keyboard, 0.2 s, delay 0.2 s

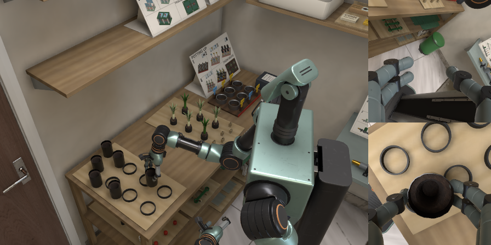R -150 1271 1052, -23 97 -11, -44 0 90, 49, tips 0 -33 145, 12 34 147, -12 34 146. L 127 1155 717, 29 53 80, 79 -60 11, 44, tips 0 31 145, 12 -30 147, -12 -30 147. Base. Camera 1409, 0 67 74, 100 0 0

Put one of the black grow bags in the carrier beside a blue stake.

R> d15 r21 w42 e4 x14 L> w1
